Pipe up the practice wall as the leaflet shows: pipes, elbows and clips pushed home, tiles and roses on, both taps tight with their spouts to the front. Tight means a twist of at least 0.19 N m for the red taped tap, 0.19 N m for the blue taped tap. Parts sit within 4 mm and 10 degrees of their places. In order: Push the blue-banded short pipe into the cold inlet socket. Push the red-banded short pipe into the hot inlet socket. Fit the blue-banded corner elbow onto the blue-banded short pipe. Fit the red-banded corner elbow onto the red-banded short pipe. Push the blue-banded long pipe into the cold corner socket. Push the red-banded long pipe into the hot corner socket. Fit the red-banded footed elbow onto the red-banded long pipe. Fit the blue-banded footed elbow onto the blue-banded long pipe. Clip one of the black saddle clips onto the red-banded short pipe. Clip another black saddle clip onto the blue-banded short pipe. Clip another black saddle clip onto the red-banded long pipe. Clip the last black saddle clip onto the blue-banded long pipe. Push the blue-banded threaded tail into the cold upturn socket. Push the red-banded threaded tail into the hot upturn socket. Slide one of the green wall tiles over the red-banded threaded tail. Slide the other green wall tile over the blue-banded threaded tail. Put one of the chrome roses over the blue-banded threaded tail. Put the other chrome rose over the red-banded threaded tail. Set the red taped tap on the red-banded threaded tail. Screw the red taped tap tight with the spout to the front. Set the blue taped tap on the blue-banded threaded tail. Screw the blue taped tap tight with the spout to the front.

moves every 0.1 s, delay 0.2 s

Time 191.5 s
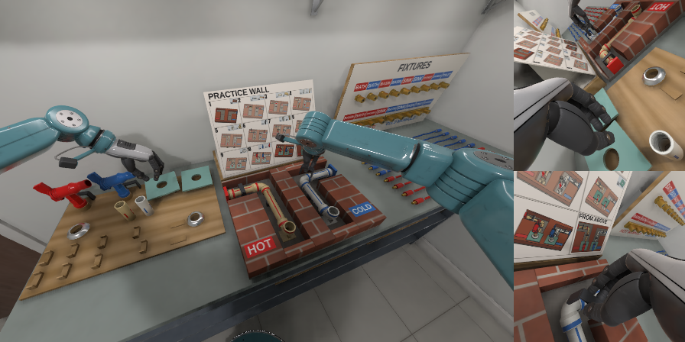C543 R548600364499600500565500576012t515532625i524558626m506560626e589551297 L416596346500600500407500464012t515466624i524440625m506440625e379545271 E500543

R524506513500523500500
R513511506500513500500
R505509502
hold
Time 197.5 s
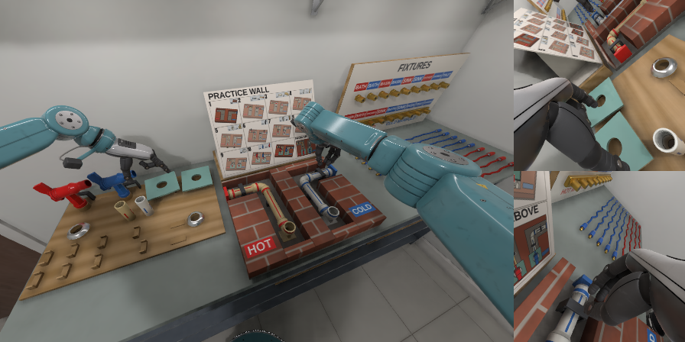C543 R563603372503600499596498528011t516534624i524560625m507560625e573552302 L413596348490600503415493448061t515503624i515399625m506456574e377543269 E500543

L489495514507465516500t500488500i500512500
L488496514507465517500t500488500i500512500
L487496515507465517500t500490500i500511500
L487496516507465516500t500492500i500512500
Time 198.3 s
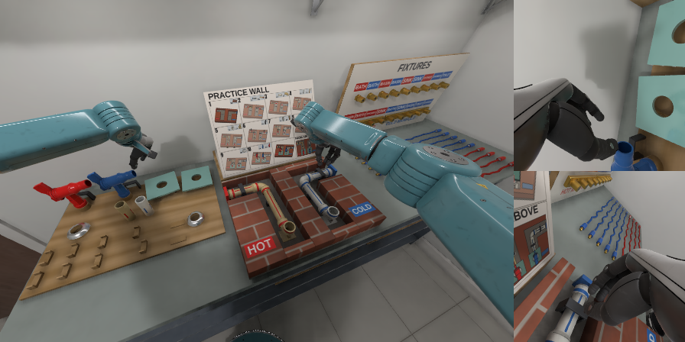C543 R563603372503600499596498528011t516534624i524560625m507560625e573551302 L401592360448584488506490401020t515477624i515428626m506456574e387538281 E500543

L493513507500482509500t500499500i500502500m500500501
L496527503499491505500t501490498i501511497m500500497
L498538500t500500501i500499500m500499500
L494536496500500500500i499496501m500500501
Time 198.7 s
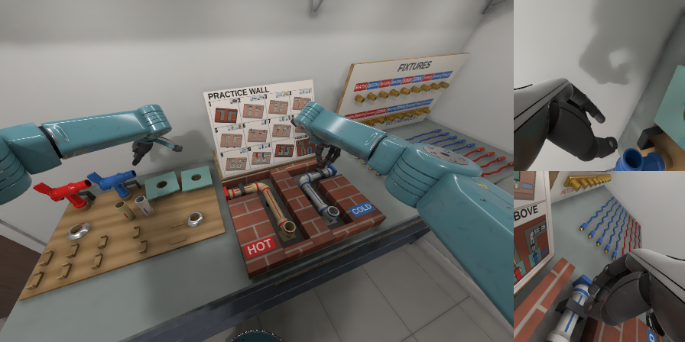C543 R563603372503600499596498528011t516534624i524560625m507560625e573551302 L396593364441575471544500410015t515474624i516433625m506457574e402540293 E500543

L490526494t499505501
L492514496
hold
hold
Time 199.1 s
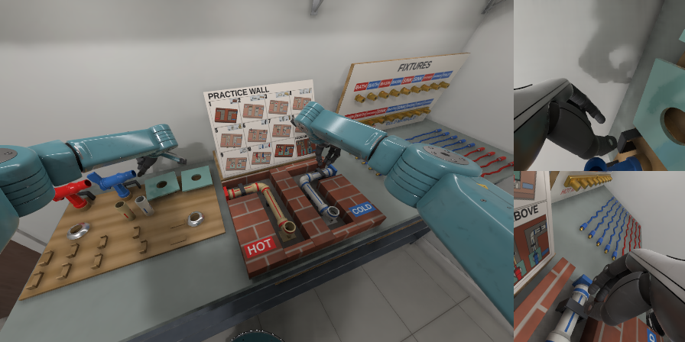C543 R563603372503600499596498528011t516534624i524560625m507560625e573551302 L394606363440574469546500411014t515474625i515433625m506457574e403547293 E500543

hold
L494508496500501500500
L489517492499502500500
L486519491
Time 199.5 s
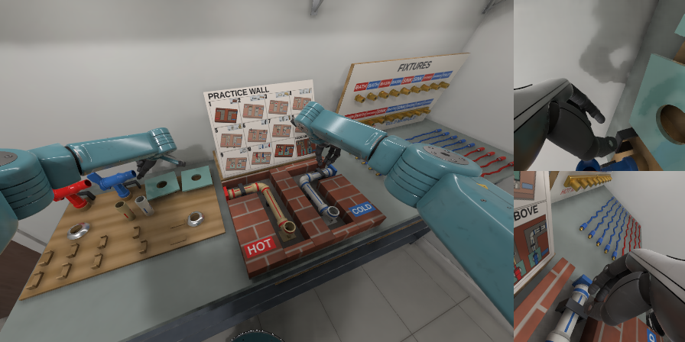C543 R563603372503600499596498528011t516534624i524560625m507560625e573551302 L393608363440574470546500411015t515474624i515433625m506457574e403548293 E500543

L488515494
L493509496
L498503499
hold
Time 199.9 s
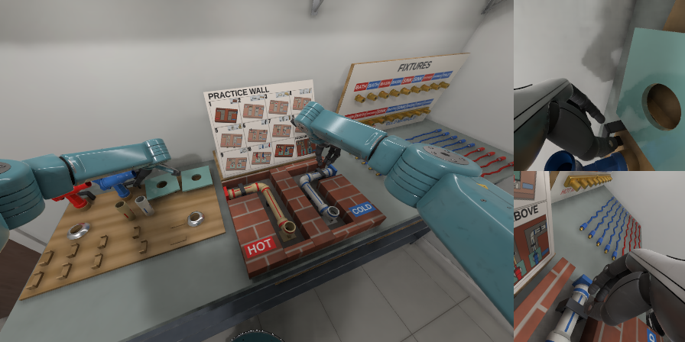C543 R563603372503600499596498528011t516534624i524560625m507560625e573551302 L388615360440574470544499410015t515474624i515433625m506457574e399551291 E500543

Lt500497500i500503500
Lt500495500i500505500
Lt500495500i500505500
L500500500t500496500i500505500
Lt500496500i501505500
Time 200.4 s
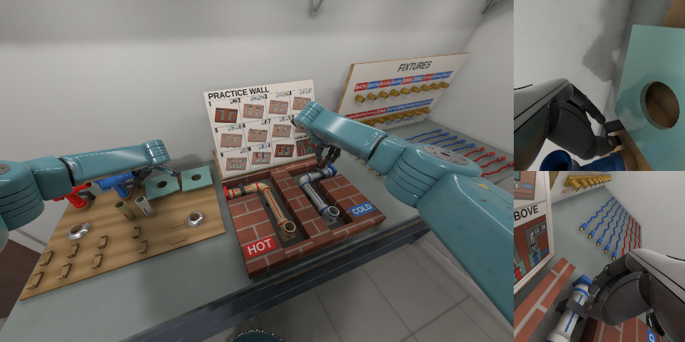C543 R563603372503600499596498528011t516534624i524560625m507560625e573551302 L387615360440574470544499410011t515472624i515435626m506457574e399551290 E500543

Lt500496500i501506500
Lt500500499i500502500
Lt500496499i500505498m500500499
Lt501494498i501507497m500500497
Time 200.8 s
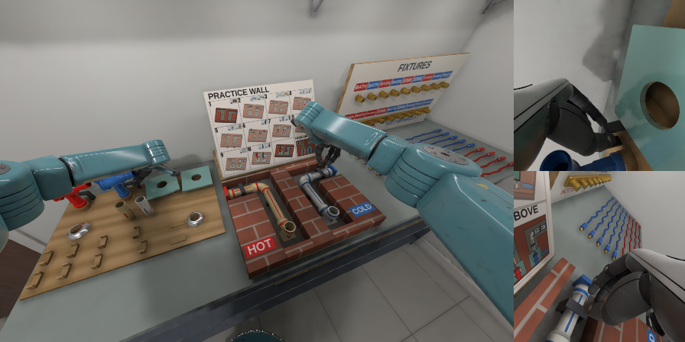C543 R563603372503600499596498528011t516534624i524560625m507560625e573551302 L387615360440574470544499410005t515468625i516440626m506457574e399551290 E500543

Lt501493498i501506498
Lt501492498m500500497
L500498501m500500497
L500491506i501506498m500500497
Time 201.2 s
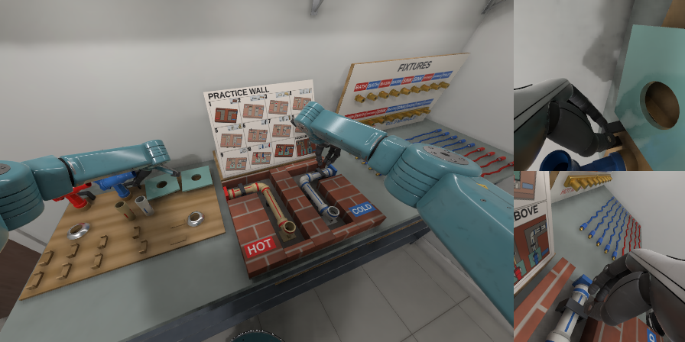C543 R563603372503600499596498528011t516534624i524560625m507560625e573551302 L387615360440574470544499410004t515468624i516441625m506456572e399551290 E500543

L500482511e506490505
L500473514t500494499m500500497e507486506
L500468513500501500500e505484505
L508463507500506500500
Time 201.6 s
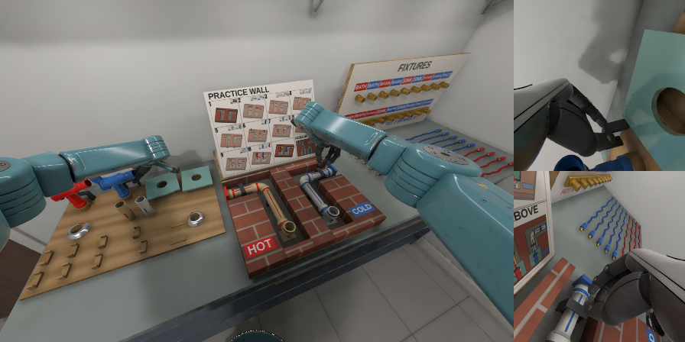C543 R563603372503600499596498528011t516534624i524560625m507560625e573551302 L387611362440574470544499410004t515467624i516441625m506456569e400549291 E500543

L518460498500513500500m500499498
L530460491500523500500
L539464487500530500500
L543476486500533501500
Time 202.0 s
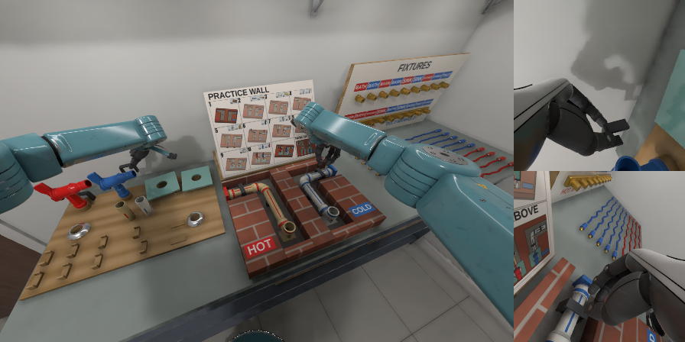C543 R563603372503600499596498528011t516534624i524560625m507560625e573552302 L391596365437574476535499406005t515468624i516441625m506456566e398541290 E500543

L544490486500534500500e481490482
L546501485499535500500
L548507484499537500500
L549509484500539500500
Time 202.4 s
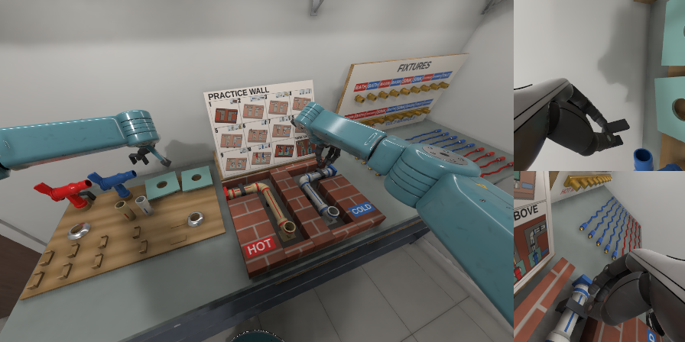C543 R563603373503600499596498528011t516534624i524560625m507560625e573552302 L408586361433574507489500401005t515468624i516441625m506455565e388535282 E500543

L549509484500540500500
L549509484499540500500
L549510485499540500500e494499493
L548510486500540500500t501493498m500500499e499496498
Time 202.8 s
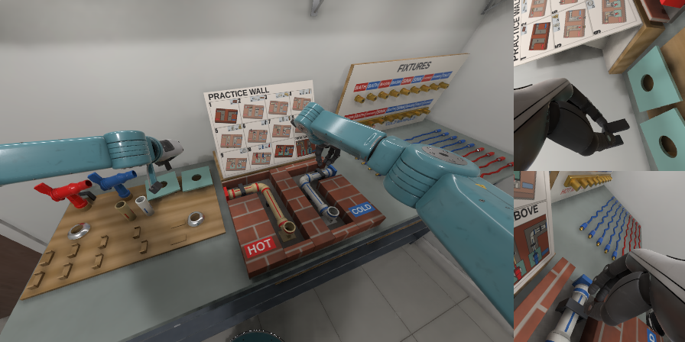C543 R563603373503600499596498528011t516534624i524560625m507560625e573552302 L429589356446573542438499421005t515468624i516441625m506455565e382537276 E500543

L547509486500540499500
L548509486499540499500
L546509487499538499500
L534506491500528499500
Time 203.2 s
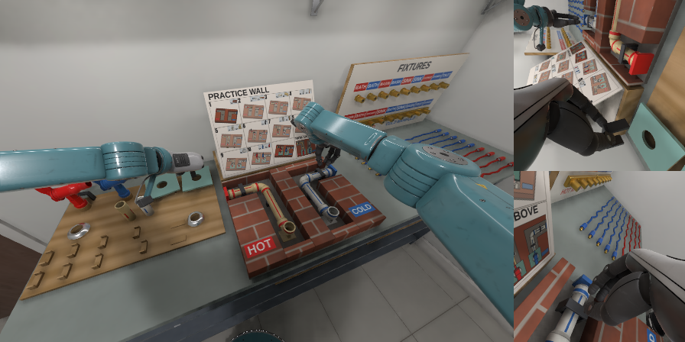C543 R563603373503600499596498528011t516534624i524560625m507560625e573552302 L451592351477573564405498468005t515468624i516441625m506455564e381535275 E500543

L522504495500518499500
L516503497500513500500e529461515
L513502499501511500500e537455515
L512501498500510500500e531467511
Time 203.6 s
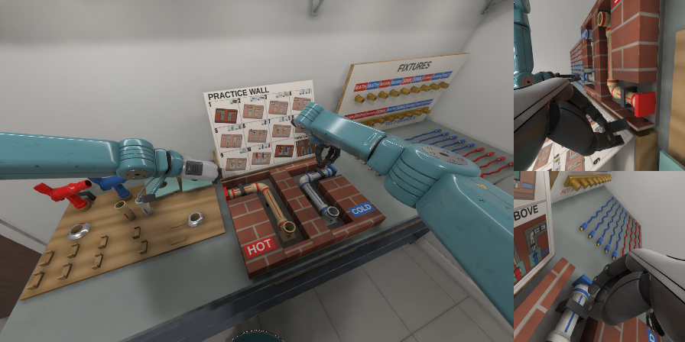C543 R563603373503600499596498528011t516534624i524560625m507560625e573552302 L467595346506573568401499510005t515467624i516441625m506455564e388525281 E500543

L513502496499511500500e519486508
L516504495499514500500e515500510
L528506494500524500500e525501516
L541507491500534500500e537506523
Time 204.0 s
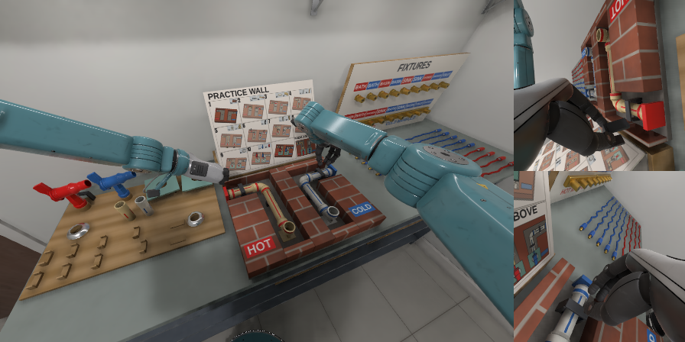C543 R563603373503600499596498528011t516534624i524560625m507560625e573551302 L473595346517573566403499526005t515467624i516441625m506455564e400512286 E500543

L548508490500538501500e540515525
L547509490500538501500e538527525
Re500498501 L545508491500537500500e538534522
L540509492500533500500e538537518
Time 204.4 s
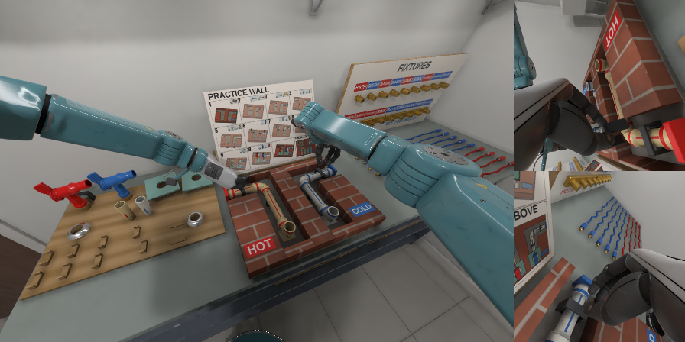C543 R563603373503600499596498528011t516534624i524560625m507560625e572552302 L489598342543573553424499565005t515467624i516441625m506455564e413516294 E500543

L528510495501522500500e529531512
L514514497500512500500e516526506
L505509500
hold
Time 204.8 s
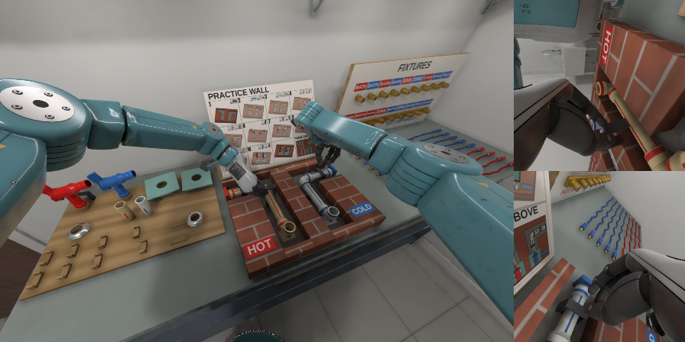C543 R563603372503600499596498528011t516534624i524560625m507560625e573551302 L506602337562573528461498592005t515467624i516441625m506455564e428530302 E500543

hold
hold
L498508502501500494500t502492498i501507498
L497515503501500490500t502488497i501510497
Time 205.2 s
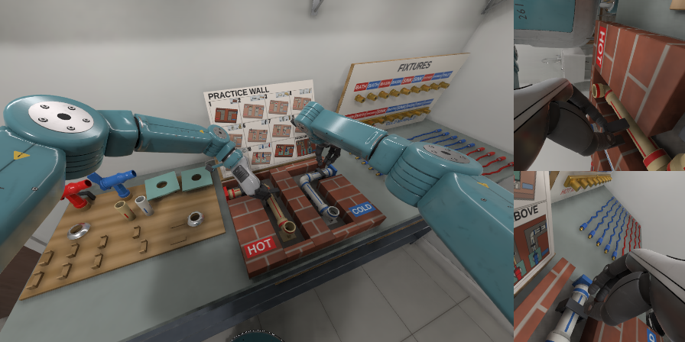C543 R563603372503600499596498528011t516534624i524560625m507560625e573551302 L508604337563573525464498593005t515467624i516441625m506455564e430533303 E500543

L497516502501500492500t502488496i502511496m500500499
L500513500
L501513499i502512496m500500499
L500512500t501491498i501509498
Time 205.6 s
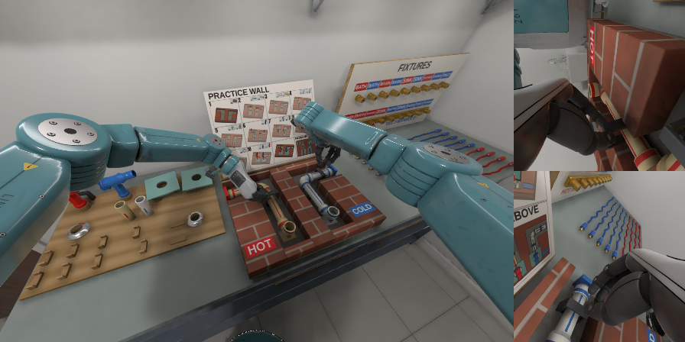C543 R563603372503600499596498528011t516534624i524560625m507560625e573551302 L507608338570567526465501594004t516467624i516441625m506455564e428540302 E500543

L499508501t500497499i500503499
L500504500t500501500i500499500m500500501
Lt500501500
L501500500499500502500t500502500i500498500
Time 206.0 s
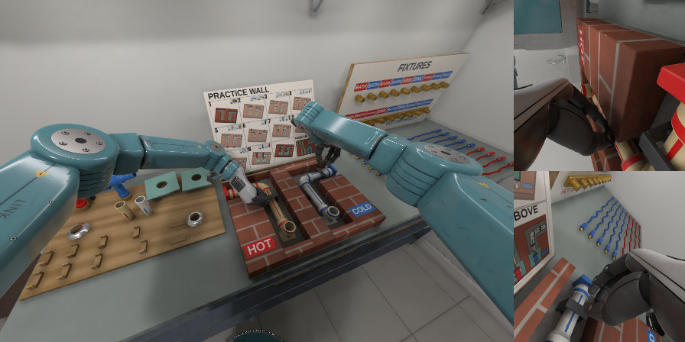C543 R563603372503600499596498528011t516534624i524560625m507560625e573551302 L507613338570566526465501594004t516467624i516440626m507455563e429544302 E500543

L506495503496500510500t500502500i500498500
L511490505493500519500t500504500i500496500e533489504
L514489505492500522500t500503500i500496500m500500502e539494502
L512492505493500520500t499497500i500504500m500501510e540502500
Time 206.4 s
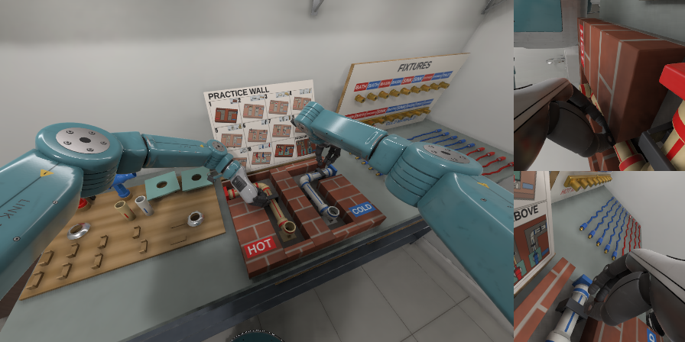C543 R563603372503600499596498528011t516534624i524560625m507560625e573551302 L508613338566571524465501594008t516469624i516438626m507455564e432543303 E500543

L507496503495500512500t499494500e527505499
Li500506500e510504499
L500501500500500501500t500495500i500506500
Lt500496500i500506500
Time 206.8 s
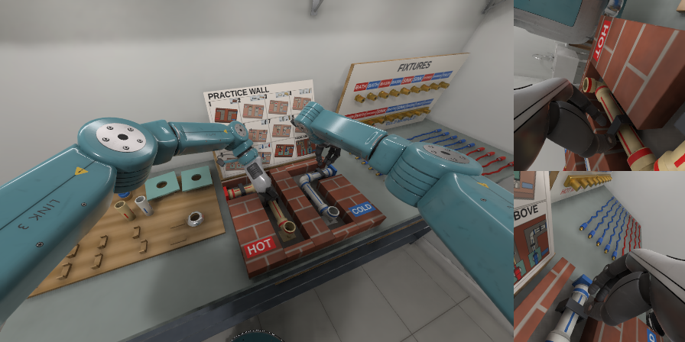C543 R563603372503600499596498528011t516534624i524560625m507560625e573551302 L512610340545588516465501594006t515469624i516439626m507456572e446542303 E500543

Lt500496500i501507500
Lt500496500i501506499
L500504500t500496500
L500508500t500495500e499509500
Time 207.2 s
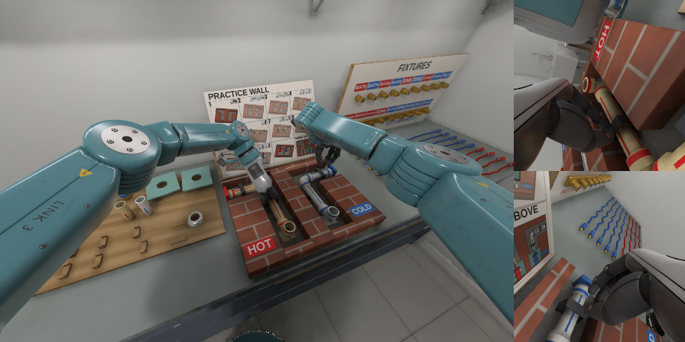C543 R563603373503600499596498528011t516534624i524560625m507560625e573551302 L512610340544588516465501594000t515463624i516446626m507456574e447543303 E500543

L500507500t500499500
Lt500494498i501506498m500500499
Lt501490496i502510496m500500497
Lt501487495i502513495
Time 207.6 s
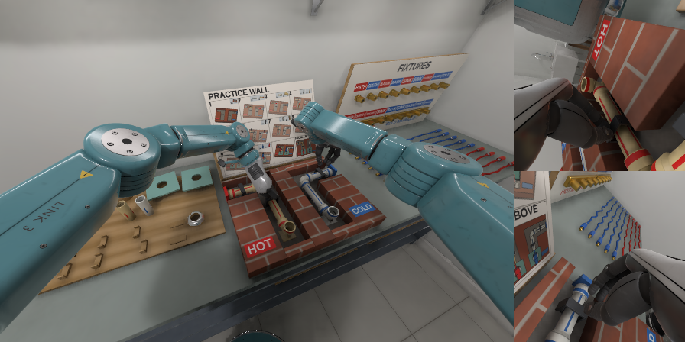C543 R563602372503600499596498528011t516534624i524560625m507560625e573551302 L512611340545588516465501594000t515461625i517449625m507456574e447544303 E500543

L500504501m500500497
L499495501m500500497
L500484500
L500478500t501493497i501507497m500501500
